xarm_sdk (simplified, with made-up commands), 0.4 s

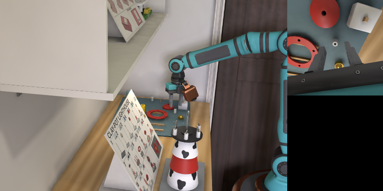R 653 78 819, 0 0 -100, -58 -81 -1, 44. Camera -151 1630 1557, 51 -78 -37, -83 -56 3
arm.set_servo_cartesian([653.0, 78.5, 819.4, -179.7, -0.1, -35.7])
arm.set_gripper_position(342)

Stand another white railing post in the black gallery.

arm.set_servo_cartesian([653.9, 79.1, 804.5, -179.7, -0.1, -35.7])
arm.set_gripper_position(239)
